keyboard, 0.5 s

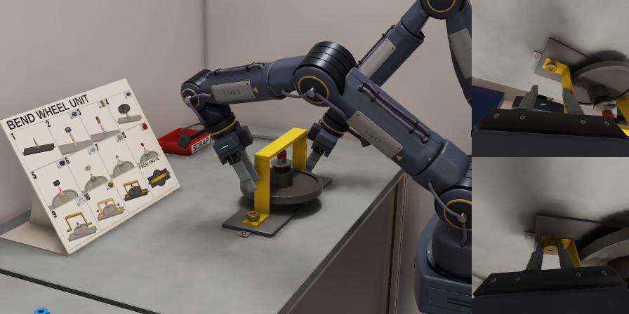R 176 631 1722, -46 88 11, -21 1 -98, 29. L 31 559 1453, 46 89 -5, 12 -1 99, 50. Base. Camera 1527, 0 33 94, 100 1 0

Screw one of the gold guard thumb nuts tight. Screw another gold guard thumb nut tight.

R> x9 L> d6 r59 s71 i1 j9 z60
